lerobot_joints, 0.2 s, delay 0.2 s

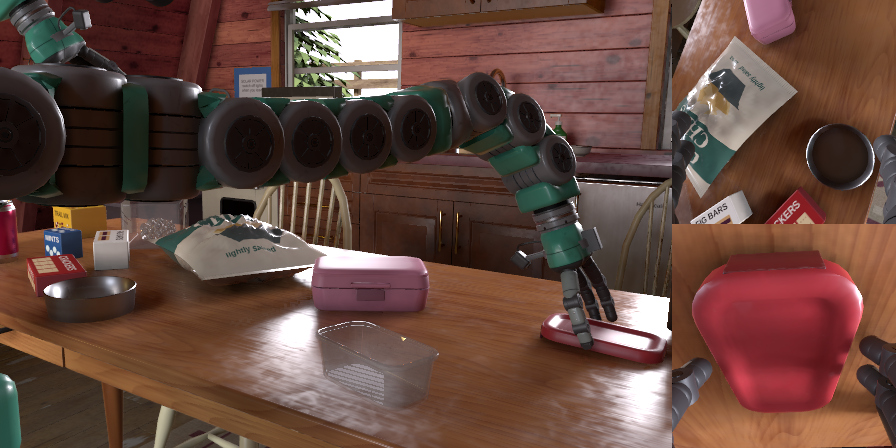R joints 18 31 5 -3 -21 30 -22, 761 -681 27, -5 -39 -92, 99 -12 0, 107, tips 0 -62 146, 12 62 147, -12 62 147. L joints -12 2 12 27 0 13 6, 582 53 327, 37 -44 -82, -93 -12 -35, 126, tips 0 75 145, 12 -74 147, -12 -74 147. Camera -185 -720 321, 89 42 -17, 43 -90 1
{"right_j1.pos": 18.0, "right_j2.pos": 31.1, "right_j3.pos": 4.5, "right_j4.pos": -3.2, "right_j5.pos": -21.2, "right_j6.pos": 30.4, "right_j7.pos": -22.1, "right_grip.pos": 85, "right_thumb_x.pos": 0.0, "right_thumb_y.pos": -62.0, "right_thumb_z.pos": 145.7, "right_index_x.pos": 11.5, "right_index_y.pos": 61.7, "right_index_z.pos": 146.8, "right_middle_x.pos": -11.5, "right_middle_y.pos": 61.8, "right_middle_z.pos": 146.8, "left_j1.pos": -12.3, "left_j2.pos": 1.7, "left_j3.pos": 12.0, "left_j4.pos": 27.1, "left_j5.pos": 0.5, "left_j6.pos": 13.3, "left_j7.pos": 6.4, "left_grip.pos": 100, "left_thumb_x.pos": 0.0, "left_thumb_y.pos": 75.1, "left_thumb_z.pos": 145.4, "left_index_x.pos": 11.5, "left_index_y.pos": -74.1, "left_index_z.pos": 146.5, "left_middle_x.pos": -11.5, "left_middle_y.pos": -74.1, "left_middle_z.pos": 146.5}

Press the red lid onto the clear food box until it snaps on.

{"right_j1.pos": 17.9, "right_j2.pos": 31.2, "right_j3.pos": 4.6, "right_j4.pos": -3.1, "right_j5.pos": -21.0, "right_j6.pos": 30.1, "right_j7.pos": -21.9, "right_grip.pos": 64, "right_thumb_x.pos": 0.0, "right_thumb_y.pos": -42.8, "right_thumb_z.pos": 147.3, "right_index_x.pos": 11.5, "right_index_y.pos": 46.9, "right_index_z.pos": 148.1, "right_middle_x.pos": -11.5, "right_middle_y.pos": 45.9, "right_middle_z.pos": 148.2, "left_j1.pos": -12.3, "left_j2.pos": 1.7, "left_j3.pos": 12.0, "left_j4.pos": 27.1, "left_j5.pos": 0.5, "left_j6.pos": 13.3, "left_j7.pos": 6.4, "left_grip.pos": 100, "left_thumb_x.pos": 0.0, "left_thumb_y.pos": 75.1, "left_thumb_z.pos": 145.4, "left_index_x.pos": 11.5, "left_index_y.pos": -74.1, "left_index_z.pos": 146.5, "left_middle_x.pos": -11.5, "left_middle_y.pos": -74.1, "left_middle_z.pos": 146.5}
